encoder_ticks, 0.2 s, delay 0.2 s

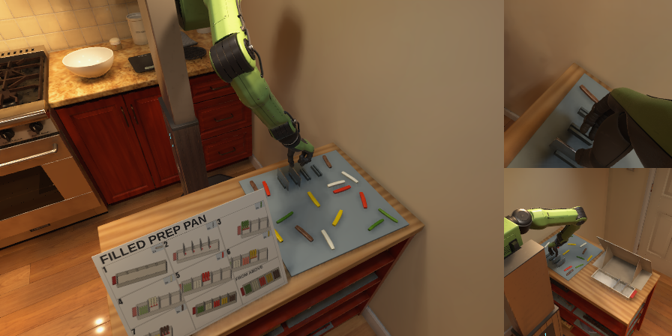R joints -59 67 95 -4 67, 208 -468 87, -9 1 -100, 100 2 -9, 22, tips 15 28 124, 24 66 125, 6 66 125, -10 40 66. Torso joints 905. Base. Camera -267 -1124 830, 29 66 -69, 91 -42 -1
1382,2814,3130,2006,2809,22,15,28,124,24,66,125,6,66,125,-10,40,66,905,0,0,2048

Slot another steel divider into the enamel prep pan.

1409,2764,3095,2034,2764,22,15,28,124,24,66,125,6,66,125,-10,41,65,905,0,0,2048
